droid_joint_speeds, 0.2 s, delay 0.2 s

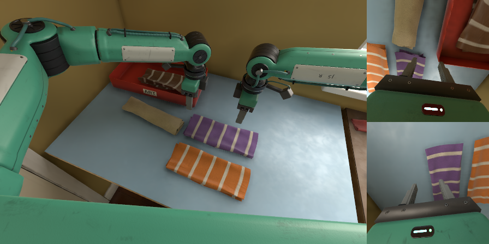R joints 94 42 -104 111 -91 78 -4, 533 -171 84, -1 0 -100, -95 30 1, 59. L joints 91 17 -100 90 91 -81 -34, 584 4 81, -2 1 -100, 96 -30 -2, 58. Torso joints 552. Base. Head 4 54. Camera 128 4 573, 58 4 -81, 7 -100 0

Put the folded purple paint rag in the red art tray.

[-0.08, 0.19, -0.06, 0.18, -0.12, -0.06, 0.06, 0.47, -0.07, -0.11, -0.03, 0.07, -0.08, 0.04, 0.19, 0.47, 0.000, 0.000, 0.000, 0.00, 0.00, 0.00]
